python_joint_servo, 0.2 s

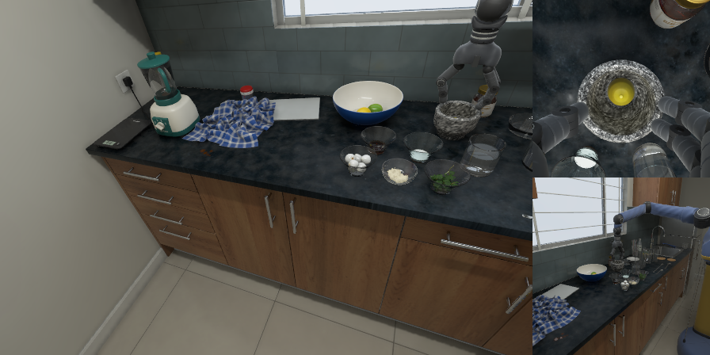R joints 53 106 -68 100 -75 7 -86, 386 -875 130, 0 1 -100, -99 12 0, 80, tips 0 -51 177, 15 54 178, -15 49 179. Torso joints 818. Camera 570 125 641, 37 -65 -66, -91 -38 -14
arm.servo_j([0.920, 1.858, -1.181, 1.751, -1.303, 0.127, -1.507])
arm.gripper.move(0.080)
arm.move_thumb(0.000, -0.051, 0.177)
arm.move_index(0.015, 0.054, 0.178)
arm.move_middle(-0.015, 0.049, 0.179)
torso.move(0.818)

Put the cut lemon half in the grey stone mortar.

arm.servo_j([0.912, 1.877, -1.084, 1.755, -1.390, 0.158, -1.514])
arm.gripper.move(0.119)
arm.move_thumb(0.000, -0.072, 0.177)
arm.move_index(0.015, 0.071, 0.178)
arm.move_middle(-0.015, 0.071, 0.178)
